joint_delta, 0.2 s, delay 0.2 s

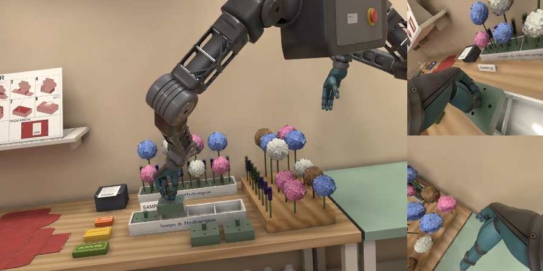R joints -37 20 39 136 49 -96 31, 249 -396 341, -25 49 -84, 77 -43 -48, 96, tips 15 -12 123, 21 106 124, 4 106 125, -13 107 122. L joints 27 48 -70 88 6 -46 80, 489 282 113, -1 0 -100, -99 -17 1, 4, tips 15 -36 124, 25 -56 126, 6 -53 124, -10 -42 56. Torso joints 764. Base. Camera -634 1067 617, 74 -64 -21, -67 -74 -11

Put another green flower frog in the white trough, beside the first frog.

R500500500499500500500500 L502490499493496498502496t501485494i497512495m500504499r500499500 B500500500
